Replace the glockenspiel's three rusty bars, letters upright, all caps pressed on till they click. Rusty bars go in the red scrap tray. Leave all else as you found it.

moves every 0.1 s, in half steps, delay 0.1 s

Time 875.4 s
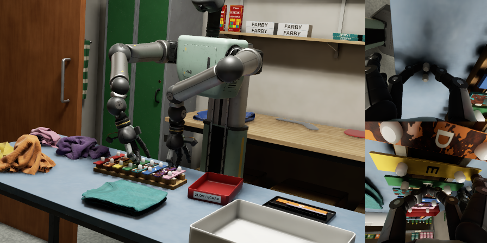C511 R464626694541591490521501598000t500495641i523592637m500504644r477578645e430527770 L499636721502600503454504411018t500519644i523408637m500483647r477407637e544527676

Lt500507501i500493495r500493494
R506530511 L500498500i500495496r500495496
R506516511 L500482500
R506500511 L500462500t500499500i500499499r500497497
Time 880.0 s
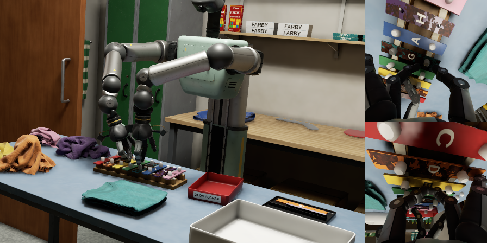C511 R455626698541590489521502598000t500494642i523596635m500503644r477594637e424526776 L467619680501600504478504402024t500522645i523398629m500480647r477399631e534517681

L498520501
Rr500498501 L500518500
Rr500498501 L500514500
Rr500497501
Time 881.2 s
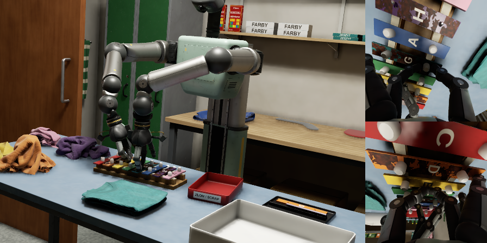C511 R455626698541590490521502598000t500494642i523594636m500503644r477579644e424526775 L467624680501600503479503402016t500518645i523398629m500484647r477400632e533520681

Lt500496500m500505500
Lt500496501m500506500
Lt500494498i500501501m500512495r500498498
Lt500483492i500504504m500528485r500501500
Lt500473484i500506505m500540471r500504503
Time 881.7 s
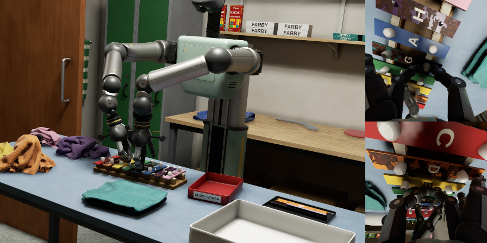C511 R455626698541590489521502598000t500494642i523594636m500503644r477578645e424526775 L467624680501600503479504402010t500516645i523398629m500488647r477400632e533520681

Lt500472484i500506505m500541470r500506504
Lt500472484i500506505m500542470r500505504
Li500506505r500504503
L501496502i500507505r500504503
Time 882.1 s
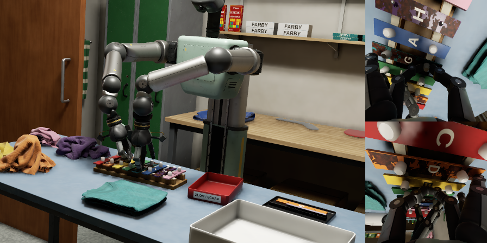C511 R455626698541590490521501598000t500494642i523594636m500503644r477578645e424526776 L467624680501600504479504402007t500514644i523404635m500489646r477406637e533520681

L501486502r500505503
L501478502
L501478502i500505503
Li500506503r500505503
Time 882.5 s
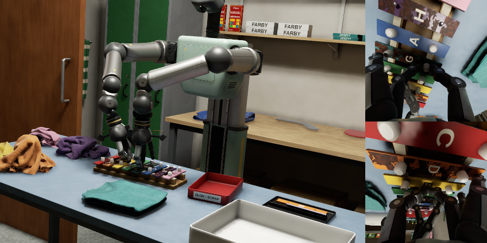C511 R455626698541590490521501598000t500494642i523594636m500503644r477578645e424526776 L467621680501600504478504402007t500514644i523411639m500489646r477411640e534518680

Lr500506504
Li500505503
Li500505503
Li500505502r500501500
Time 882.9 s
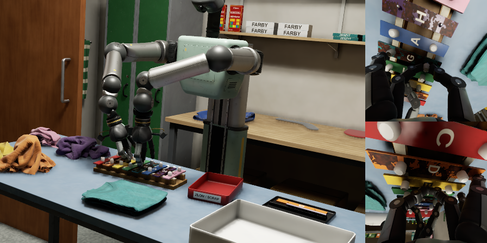C511 R455626698541590490521501598000t500494641i523594636m500503644r477578645e424526775 L467621680501600504479504402007t500514644i523417643m500489646r477416643e534518681

L499502498i500502501r500499499
hold
Li500502501r500502501
Li500502501
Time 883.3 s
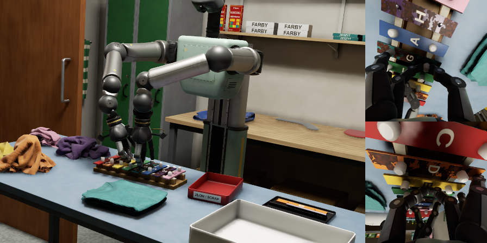C511 R455626698541590490521501598000t500494641i523594636m500503644r477578645e424526775 L467621680501600504479504402007t500514644i523421645m500489646r477418644e533518681

hold
Lt500473485i500501500
L498486501t500479489i500501500m500535478r500502501
L498468501t500484493i500502501m500527485r500502501
L506466523500504500500t500490496i500502501m500519491
L512476555500508500500t500493498i500501500m500515494
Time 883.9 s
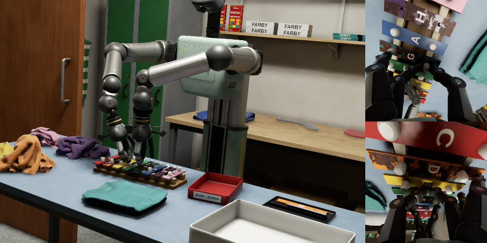C511 R455626698541590490521501598000t500494641i523594636m500503644r477578645e424526775 L467617680501600504478504402007t500514644i523423646m500489646r477420645e535515680

L520488584500510500500t500494498m500512495e509484497
L524494602500512500500t500495498i500499499m500509496
L524498610502514499500t500496499i500497499m500508497r500499499
L526500614502514499500i500494498m500507497r500497498
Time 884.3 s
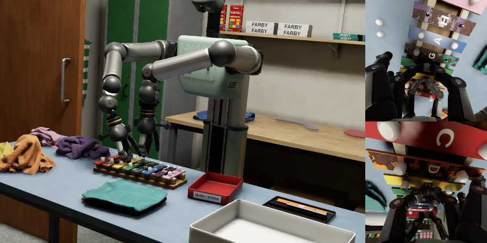C511 R455626698541590490521501598000t500494641i523594636m500503644r477578645e424526775 L471615696501600503471503404009t500516645i523424646m500489647r477420645e536513680

L525500612502514499500t500497499i500493497m500506498r500495497
L525502612500514500500i500492496m500505498r500494496
L523524600499514498500i500493496r500493496
L519554580501514497500t500497499i500493496r500494496e458536520
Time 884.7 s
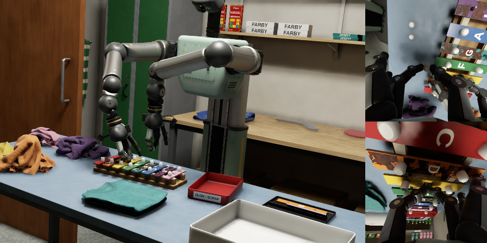C511 R455626698541590490521501598000t500494642i523594636m500503644r477578645e425526775 L477615724501600503460503408010t500516645i523415642m500488647r477415642e530516683

L512572549502510499500i500494496m500504498r500494497e469542515
L504574518i500495497r500495497
L501560502500502500500m500504499
L502540499i500497498r500498498
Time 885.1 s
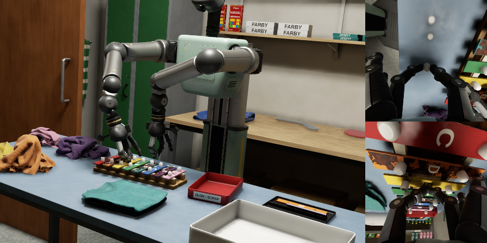C511 R455626698541590490521501598000t500494641i523594636m500504644r477578645e425526775 L479630732502600503455504411011t500516645i523408638m500488647r477408638e525525686

L499522498
L499520498r500498499
L500514500i500499499
hold
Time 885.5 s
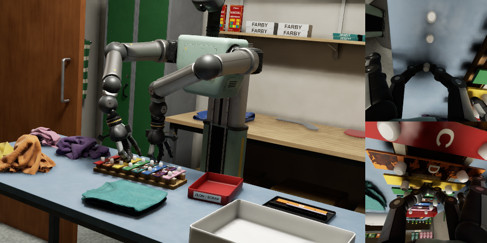C511 R455626698541590490521501598000t500494641i523594636m500503644r477578645e425526775 L479636732502600503455504411011t500516645i523406636m500488647r477406636e524528686

hold
L500504500t500498500m500503499
Lt500499500m500501500
Lt500501500m500499500
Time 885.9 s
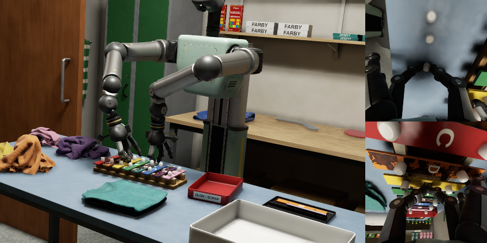C511 R455626698541590490521501598000t500494641i523594636m500503644r477578645e425526775 L479636732502600503455503411010t500516645i523406636m500487647r477406636e524528686

L501502502
L501500502t500502500m500499499
Lt500503500
Lt500505500m500496499
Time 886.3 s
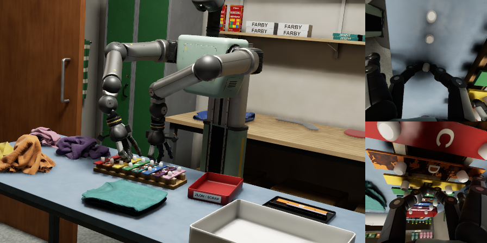C511 R455626698541590490521501598000t500494641i523594636m500503644r477578645e425526775 L479636732502600503455503411013t500516645i523406636m500486647r477406636e524528686

Lt500508500i500497498m500494500r500497497
Lt500509500i500494496r500494495
Li500493495r500493494
L499498498t500506501i500495496
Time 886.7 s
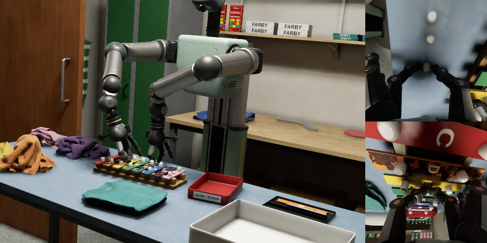C511 R455626698541590490521501598000t500494641i523594636m500503644r477578645e425526775 L479636732502600503454504411023t500522644i523403634m500481647r477404634e524528686

L499484498r500497497
L500466500t500499501i500499499
L500450500t500496500i500499499r500499499
L499438496500498500500t500495500i500499499
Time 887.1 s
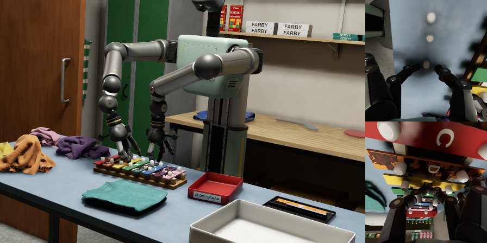C511 R455626698541590490521501598000t500494641i523594636m500503644r477578645e425526775 L479631732502600503455504411029t500527645i523399630m500480647r477398630e525524685

L497428478502492499500i500498498
L497426454502486499500
L495450422500482500500e545462478
L493482399500478500500t500499500e544480481
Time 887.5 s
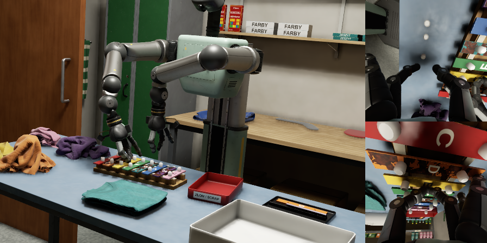C511 R455626698541590490521501598000t500494641i523594636m500503644r477578645e425526775 L478616725501600504461504408025t500522645i523399631m500480647r477398629e533515681

L490498389500478500500
L492502395500480500500
L495512423500486500500
L497520454500490500500
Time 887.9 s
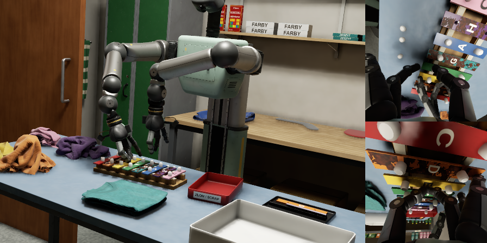C511 R455626698541590490521501598000t500494641i523594636m500504644r477578645e425526775 L477615703501600504476504403024t500522645i523399631m500480647r477398629e541515678

L497516480
hold
hold
hold
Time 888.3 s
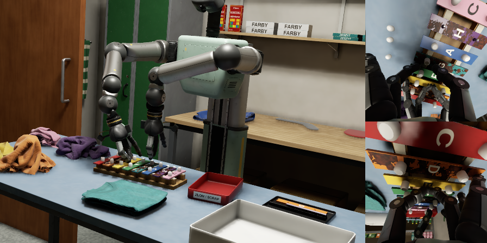C511 R455626698541590490521501598000t500494641i523594636m500503644r477578645e425526775 L476618699501600504479504402024t500522645i523399631m500480647r477398629e541516677

hold
L500514500
L500526500
L500528500499500498500
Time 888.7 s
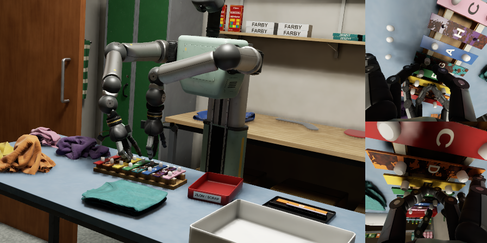C511 R455626698541590490521501598000t500494641i523594636m500503644r477578645e425526775 L477620699501600504478504402024t500522645i523399631m500480647r477398629e540517677

L500522500
L500518500
L499516498
L500510500
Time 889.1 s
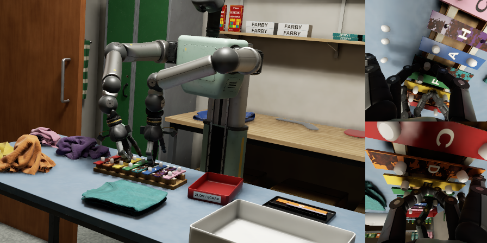C511 R455626698541590490521501598000t500494641i523594636m500503644r477578645e425526775 L477624699501600504478504402024t500522645i523399631m500480647r477398629e539519678

hold
L501506502
hold
Lt500499501i500498498m500503500
L501504502t500496501m500506500
hold
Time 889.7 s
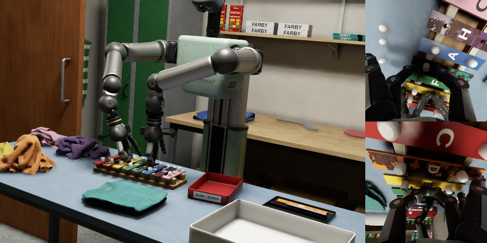C511 R455626698541590490521501598000t500494641i523594636m500503644r477578645e425526775 L477624699501600503479503402023t500521645i523399631m500480647r477398629e539520678

Lt500495500m500506500
L503504503t500494500m500506500
Lt500494500m500506500
Lt500499500m500502499
